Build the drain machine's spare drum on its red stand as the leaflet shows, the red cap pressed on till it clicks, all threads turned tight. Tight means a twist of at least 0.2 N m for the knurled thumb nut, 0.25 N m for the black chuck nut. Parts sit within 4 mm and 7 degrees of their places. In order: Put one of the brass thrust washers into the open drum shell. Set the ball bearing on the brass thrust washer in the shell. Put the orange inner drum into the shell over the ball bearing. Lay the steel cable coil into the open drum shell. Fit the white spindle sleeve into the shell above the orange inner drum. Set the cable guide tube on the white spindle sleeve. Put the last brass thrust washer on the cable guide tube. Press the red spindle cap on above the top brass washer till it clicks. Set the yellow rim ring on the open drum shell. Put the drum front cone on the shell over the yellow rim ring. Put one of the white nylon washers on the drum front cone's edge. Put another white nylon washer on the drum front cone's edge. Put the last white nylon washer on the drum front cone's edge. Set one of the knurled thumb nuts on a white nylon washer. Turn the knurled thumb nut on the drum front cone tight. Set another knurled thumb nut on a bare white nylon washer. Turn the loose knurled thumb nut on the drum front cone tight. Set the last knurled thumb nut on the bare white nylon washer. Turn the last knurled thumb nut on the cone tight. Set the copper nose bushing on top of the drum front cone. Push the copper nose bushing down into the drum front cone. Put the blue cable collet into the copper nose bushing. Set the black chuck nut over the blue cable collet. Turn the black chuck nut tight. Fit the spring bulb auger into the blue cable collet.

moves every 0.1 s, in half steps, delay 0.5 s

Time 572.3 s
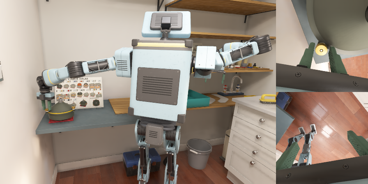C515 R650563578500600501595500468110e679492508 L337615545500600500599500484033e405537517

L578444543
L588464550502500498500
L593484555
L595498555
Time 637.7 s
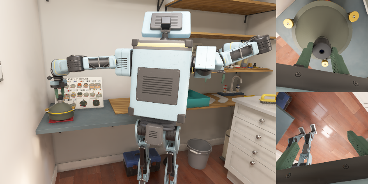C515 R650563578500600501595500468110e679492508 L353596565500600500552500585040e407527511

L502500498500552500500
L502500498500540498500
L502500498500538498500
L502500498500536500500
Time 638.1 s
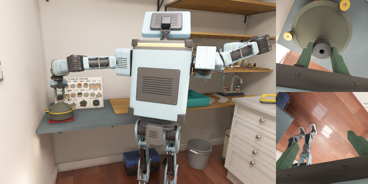C515 R650563578500600501595500468110e679492508 L353596565499600500583500556040e407527511

L502500498500540500500
L502500498500568498500
L502500498500596498500
L502500498500608500500
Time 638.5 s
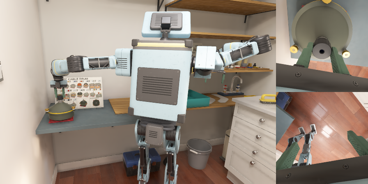C515 R650563578500600501595500468110e679492508 L353596565500600501598500519040e407528511

L502500498500610500500e502506498
L500500498500612498500
L500500498500612500500
L500500498500612500500
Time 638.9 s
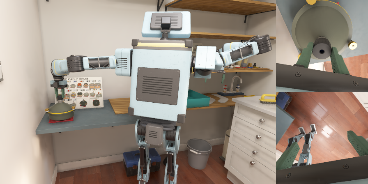C515 R650563578500600501595500468110e679492508 L353596565500600501597501476040e407528511

L500500498500608500500
L500500500500582500500
L500500500500554500500
L500500500500540500500
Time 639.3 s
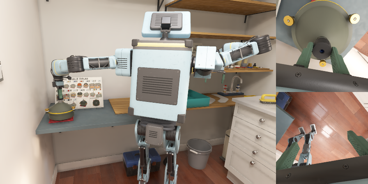C515 R650563578500600501595500468110e679492508 L353596565500600501548501412040e407528511

L500500500500536500500
L500500500500536500500e502508498
L500500500500534500500
L500500500500522500500
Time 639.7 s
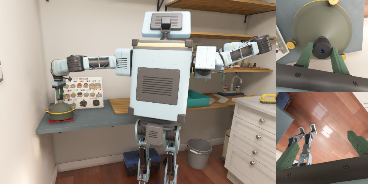C515 R650563578500600501595500468110e679492508 L353596565500600501482501402040e407528511

hold
hold
L500500500500454500510
L500500500500408500500
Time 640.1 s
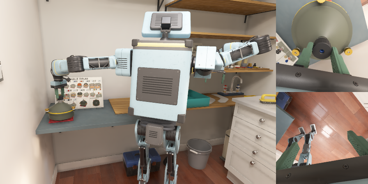C515 R650563578500600501595500468110e679492508 L353597565500600501456500410040e407528511

L500500500500390500500
L500500500500388500500
L500500500500388500500e500504500
L500500500500386500500
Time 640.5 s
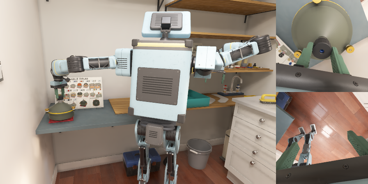C515 R650563578500600501595500468110e679492508 L353597565500600500454500411040e407528511

L500500500500388500500
L500500500500388500500
L500500500500388498500
L500500500500388498500e500504502
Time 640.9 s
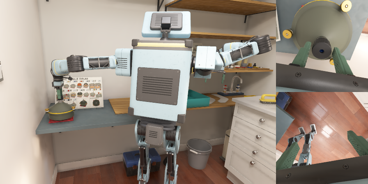C515 R650563578500600501595500468110e679492508 L353597565500600501532501405050e407528511

L500500500498388500500
L500500500498386500500
L500500500500386500500
L500500500500388500500e500506498
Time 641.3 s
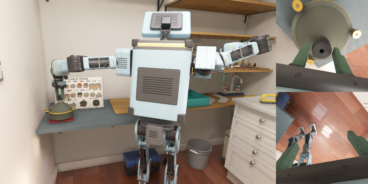C515 R650563578500600501595500468110e679492508 L353597565500600501592501460050e407528510

L500500500500390500500
L500500500500390500500
L500500500500388500500
L500500500500386500500
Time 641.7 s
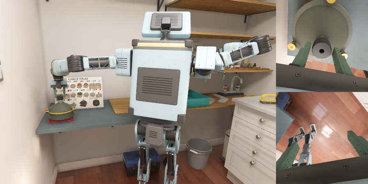C515 R650563578500600501595500468110e679492508 L353597565500600500591500542050e407528511

L500500500500388500500
L500500500500388500500e502506500
L500500500500388500500
L500500500500388500500
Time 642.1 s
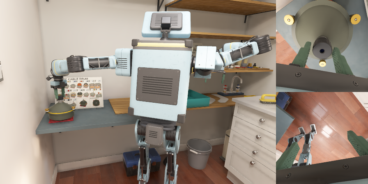C515 R650563578500600501595500468110e679492508 L353597565500600500531500595050e407528511

L500500500500388500500
L500500500500388500500
L500500500500388500500e500504498
L500500500500402500477
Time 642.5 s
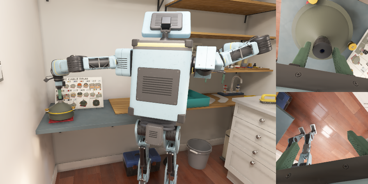C515 R650563578500600501595500468110e679492508 L353597565500600500450500587050e407528511

L500500500500480500500
L500500500500564500500
L500500500500604500500
L502500500500612500500
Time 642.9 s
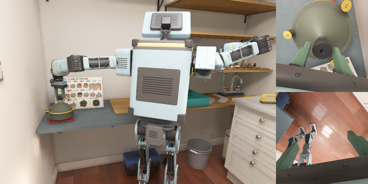C515 R650563578500600501595500468110e679493508 L353597565500600501402500521050e407527511

L502500500500614500500
L502500500500614500500e502506498
L502500500500612500500
L502500500502612500500
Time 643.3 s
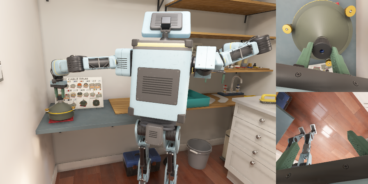C515 R650563578500600501595500468110e679492508 L353597565500600501403500524040e407528511

L502500500502612500500
L502500500500612500500
L502500500502612500500
L502500500502612500500e502506498
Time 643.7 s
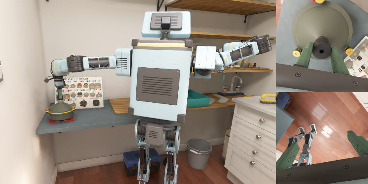C515 R650563578500600501595500468110e679492508 L353597565500600500453500588040e407528511

L502500500502612500500
L502500500502612500500
L502500498502612500500
L502500498500612500500
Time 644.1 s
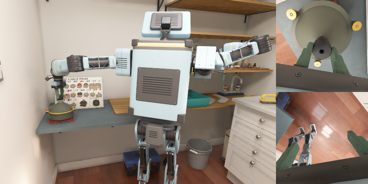C515 R650563578500600501595500468110e679492508 L353597565500600500534500594040e407528511

L502500498500612498500e500506500
L502500498500612498500
L502500498500612500500
L502500498500612500500
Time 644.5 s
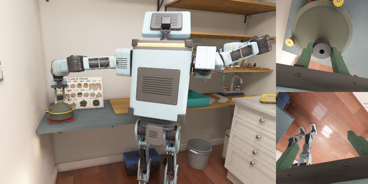C515 R650563578500600501595500468110e679492508 L353597565499600500592500538040e407528511

L500500498500614500500
L500500498500612500500
L500500498500612500500e500506500
L500500498500612500500
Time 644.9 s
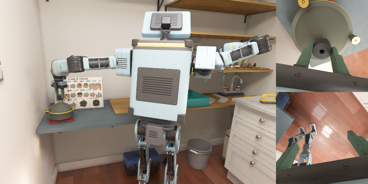C515 R650563578500600501595500468110e679492508 L353597565499600501591501458040e407528511

L500500500500612500500
L500500500500598500510
L500500500500524500509
L500500500500444500500
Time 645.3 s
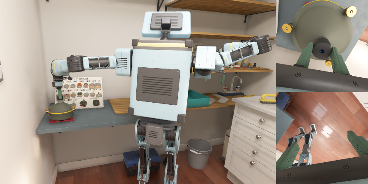C515 R650563578500600501595500468110e679492508 L353597565500600501529501404040e407528511

L500500500500404500500e500504500
L500500500500396500500
L500500500500396500500
L500500500500396500500
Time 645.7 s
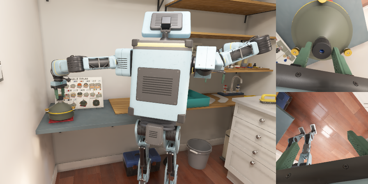C515 R650563578500600501595500468110e679492508 L353597565500600501459501409049e407528511

L500500500500396500500
L500500500500394498500e500504502
L500500500500396498500
L500500502500396500500
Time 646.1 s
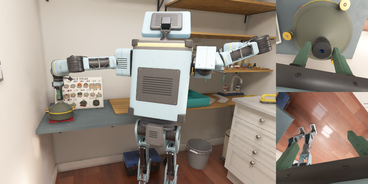C515 R650563578500600501595500468110e679492508 L353597565500600501526501404049e407528511

L500500502498396500500
L500500500498396500500e500504500
L500500498500396500500
L500500500502396500500
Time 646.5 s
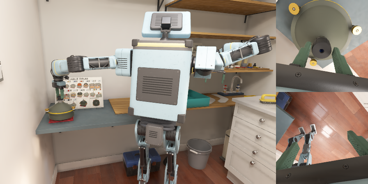C515 R650563578500600501595500468110e679492508 L353597565500600501587500450049e407528511

L500500500500396500500
L500500500500396500500
L500500500500396500500
L500500500500396498500e500506500
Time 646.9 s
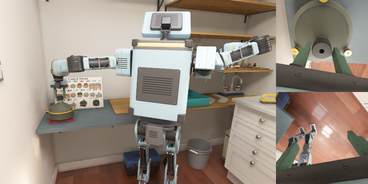C515 R650563578500600501595500468110e679493508 L353597565500600500597500524049e407528511

L500500500500396498500
L500500500500396500500
L500500500500396500500
L500500500500396500500
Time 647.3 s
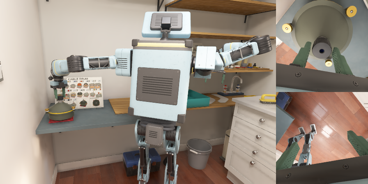C515 R650563578500600501595500468110e679492508 L353597565499600501552500585049e407528511

L500500500500396500500e500504500
L500500500500404500500
L500500500500438500500
hold
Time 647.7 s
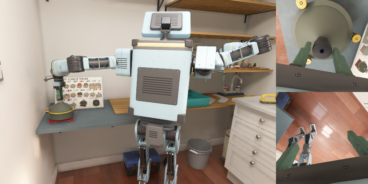C515 R650563578500600501595500468110e679492508 L353597565500600501478499597049e407528511

L500500500500496500500
hold
hold
L500500500500544500478
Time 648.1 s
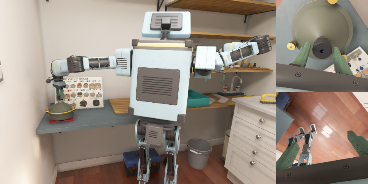C515 R650563578500600501595500468110e679492508 L353597565500600501419499559049e407528511

L500500500500586500500
L500500500500602500500
L502500500500598500500
L502500500500574500500
L502500500500548500500e500506498
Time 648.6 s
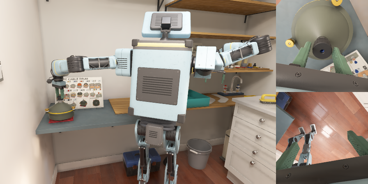C515 R650563578500600501595500468110e679492508 L353597565500600501417500555049e407528511

L502500500500538500500
L502500500500534500500
L502500500500534500500
L502500500500534500500
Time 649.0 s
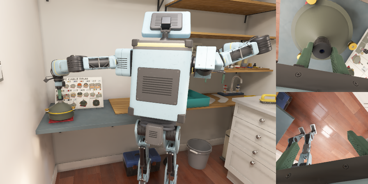C515 R650563578500600501595500468110e679492508 L353597565500600501470499595040e407528511

L502500500500534500500
L502500500500534500500
L502500500500534500500
L502500500500534500500
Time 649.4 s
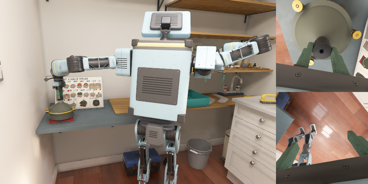C515 R650563578500600501595500468110e679492508 L353597565500600501501499600040e407528511

L502500500500532500500
L502500500500538500500
L502500500500562500500
L502500500500588500500e502506498
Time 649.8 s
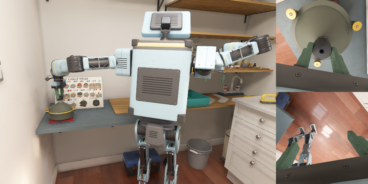C515 R650563578500600501595500468110e679492508 L353597565500600501527499596040e407528511

L502500500500600500500
L502500500500596500500
L502500500500566500500
L502500500502534500500
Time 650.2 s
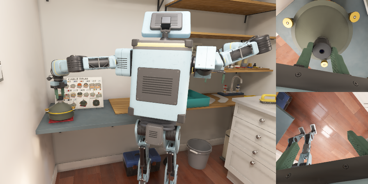C515 R650563578500600501595500468110e679492508 L353597565500600500551500586040e407528511

L502500500502518500500
L502500500500514500500
L502500500500512500500
L502500500500514500500
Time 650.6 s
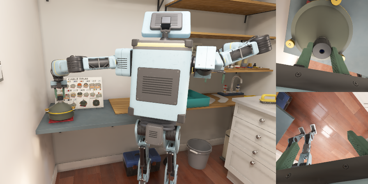C515 R650563578500600501595500468110e679492508 L353597565500600500594500535040e407528511

L502500500500524500500
L502500500500534500500
L502500500500540500500
L502500500500542500500
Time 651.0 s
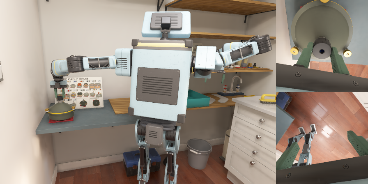C515 R650563578500600501595500468110e679492508 L353597565500600501599500516040e407528511

L502500500500542500500
L502500500500540500500
L502500500500540500500
L502500500500538500500e502508498
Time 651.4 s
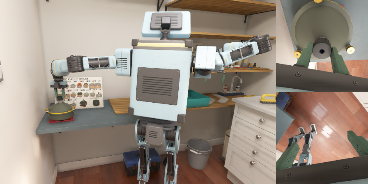C515 R650563578500600501595500468110e679492508 L353597565500600501600500498040e407528511

L502500500500530500500
L502500500500520500500
L502500500500514500500
L502500500500512500500
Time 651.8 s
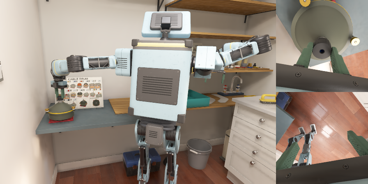C515 R650563578500600501595500468110e679492508 L353597565500600500595500468040e407528511

L502500500500512500500
L502500500500516500500
L502500500500526500500
L500500500500534500500
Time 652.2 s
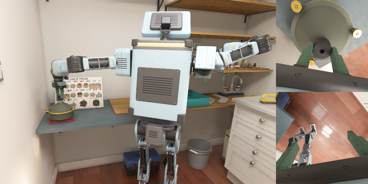C515 R650563578500600501595500468110e679492508 L353597565500600500585500447040e407529511

L500500500500538500500
L500500500500538500500
L502500500500530500500
L502500500500520500500
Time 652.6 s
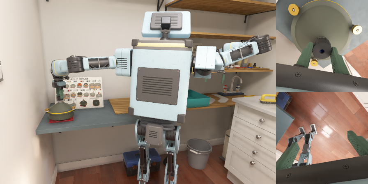C515 R650563578500600501595500468110e679492508 L353597565500600500579500438040e407528511

L500500500500514500500
L500500500500514500500
L500500500500498500500
hold
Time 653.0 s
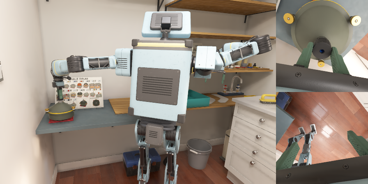C515 R650563578500600501595500468110e679492508 L353597565500600500559500420040e407528511

hold
hold
hold
L500500500500518500500
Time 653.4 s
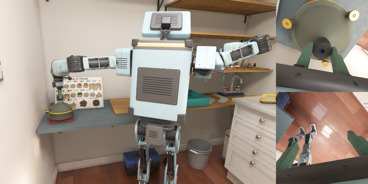C515 R650563578500600501595500468110e679492508 L353597565500600500549500413040e407528511

L500500500502534500500
L500500500502528500500
hold
hold
L500500500500502500510
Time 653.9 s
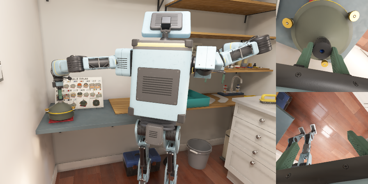C515 R650563578500600501595500468110e679492508 L353597565500600500552500414040e407528511

hold
hold
hold
L500496502
